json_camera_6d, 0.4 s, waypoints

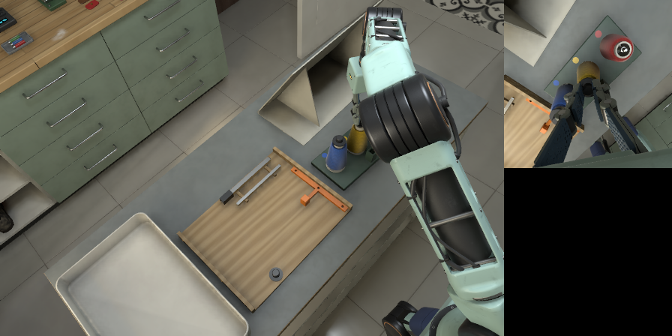R 282 -133 1016, 10 52 85, 98 -18 0, 16. Base. Camera 968, -9 -53 -84
{"arm": {"position": [0.282, -0.133, 1.016], "rotation": [-0.151, -0.832, 0.533, 0.984, -0.180, -0.002], "gripper": 0.016}, "base": [0.000, 0.000, 0.000]}

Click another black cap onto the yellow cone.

{"arm": {"position": [0.283, -0.126, 1.027], "rotation": [-0.151, -0.833, 0.532, 0.984, -0.180, -0.003], "gripper": 0.000}, "base": [0.000, 0.000, 0.000]}
